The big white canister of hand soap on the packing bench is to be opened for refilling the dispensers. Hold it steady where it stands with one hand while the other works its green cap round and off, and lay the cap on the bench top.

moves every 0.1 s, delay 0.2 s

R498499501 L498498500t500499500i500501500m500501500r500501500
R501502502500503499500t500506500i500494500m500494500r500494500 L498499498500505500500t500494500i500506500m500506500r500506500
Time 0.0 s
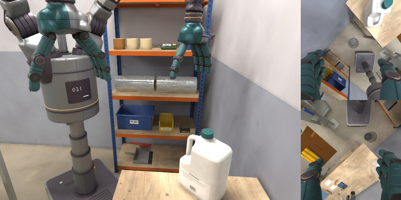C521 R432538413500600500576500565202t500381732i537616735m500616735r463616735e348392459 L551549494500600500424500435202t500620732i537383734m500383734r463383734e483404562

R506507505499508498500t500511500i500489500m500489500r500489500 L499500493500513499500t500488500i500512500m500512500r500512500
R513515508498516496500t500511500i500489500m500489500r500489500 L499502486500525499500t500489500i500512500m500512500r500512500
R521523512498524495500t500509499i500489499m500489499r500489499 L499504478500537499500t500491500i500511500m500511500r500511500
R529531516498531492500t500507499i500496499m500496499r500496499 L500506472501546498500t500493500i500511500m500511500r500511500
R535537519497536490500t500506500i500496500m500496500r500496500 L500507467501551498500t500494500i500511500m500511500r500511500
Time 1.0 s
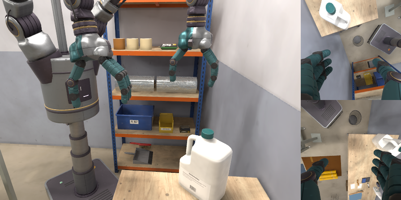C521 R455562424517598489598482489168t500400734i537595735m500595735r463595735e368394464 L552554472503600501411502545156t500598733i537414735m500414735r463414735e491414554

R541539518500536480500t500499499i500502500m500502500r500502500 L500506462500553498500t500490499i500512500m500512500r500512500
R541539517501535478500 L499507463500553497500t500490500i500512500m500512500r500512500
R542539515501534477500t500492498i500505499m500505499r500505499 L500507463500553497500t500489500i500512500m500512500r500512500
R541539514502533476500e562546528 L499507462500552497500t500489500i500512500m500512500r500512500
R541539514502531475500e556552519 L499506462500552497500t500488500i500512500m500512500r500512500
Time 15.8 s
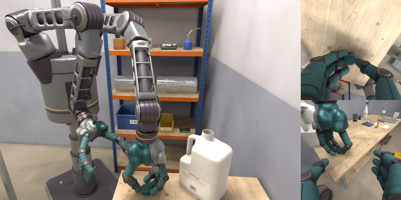C521 R455635421558548434425499434170t500400732i537597735m500597735r463597735e434486462 L495655407496600500405497468038t500532731i537476732m500466735r463482731e476494489

Lt500483494i500508497m500518495r500502500
Lt500480493i500510497m500519494r500503499
Lt500479492i500510496m500520494r500504499
Lt500489496i500505498m500510497r500501499
L498499501t500501500i500501500m500501500r500498501
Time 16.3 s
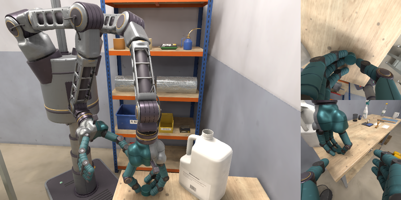C521 R455635421558548434425499434170t500400732i537597735m500597735r463597735e434486462 L495655407497600500405497468038t500532731i537477731m500466735r463481731e475494489

Li500499500m500499500r500496501
Lt500502500i500498500m500498500r500496501
Lt500501500i500497500m500498500r500496500
Lt500502500i500497500m500497500r500496500
Lt500509500i500488502m500490501r500486502
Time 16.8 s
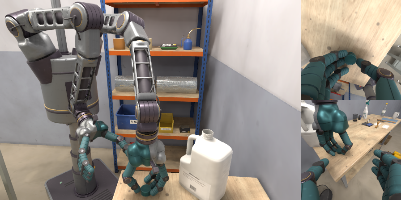C521 R455635421558548434425499434170t500400732i537597735m500597735r463597735e434486462 L495655406497600500405497468042t500535732i537475731m500465734r463479731e475494489

Lt500516500i500480502m500483500r500479503
L499496502i500482502m500480500r500480502
L499491502t500508500m500482500r500487501
L499483501m500491500r500493501
L499473500i500498501m500504500
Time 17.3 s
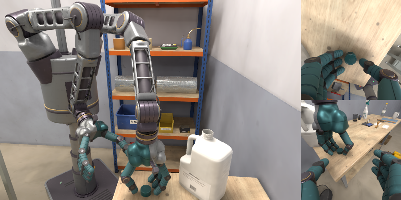C521 R455635421558548434425499434170t500400732i537597735m500597735r463597735e434486462 L495655407497600500405497468068t500548732i537457734m500451734r463459734e476494489

L499465500m500509501
L499458500m500508500e505476506
L499453500
L500451501
L499456501m500501500
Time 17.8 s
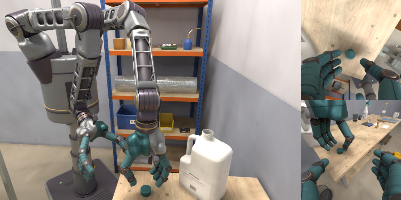C521 R455635421558548434425499434170t500400732i537597735m500597735r463597735e434486462 L495642407497600499405497468072t500551732i537452735m500450735r463453735e477482491

L498465501
L498478500
L499490500
hold
hold
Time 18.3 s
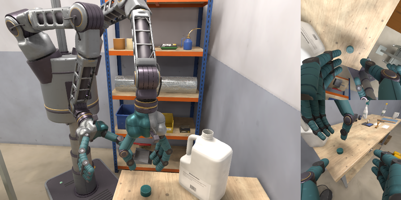C521 R455635421558548434425499434170t500400732i537597735m500597735r463597735e434486462 L495623406497600499405497468070t500551732i537452735m500452734r463453735e478467494

hold
L499498501
L500498501
hold
hold
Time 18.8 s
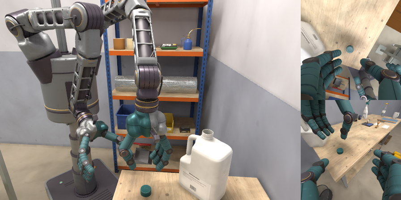C521 R455635421558548434425499434170t500400732i537597735m500597735r463597735e434486462 L495623406496600500405497468070t500551732i537452735m500452734r463453735e478467494

hold
hold
hold
hold
hold
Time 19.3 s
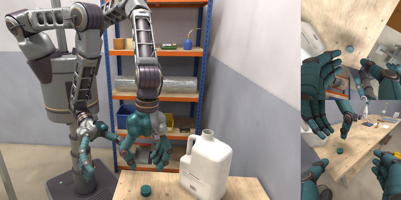C521 R455635421558548434425499434170t500400732i537597735m500597735r463597735e434486462 L495623406496600500405497468070t500551732i537452735m500452734r463453735e478468494

hold
hold
hold
hold
hold
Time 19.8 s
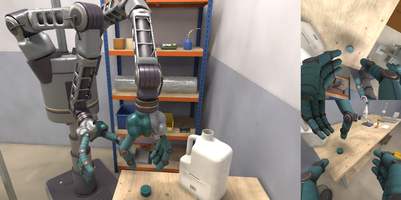C521 R455635421558548434425499434170t500400732i537597735m500597735r463597735e434486462 L495623406496600500405497468070t500551732i537452735m500452734r463453735e478468494

done
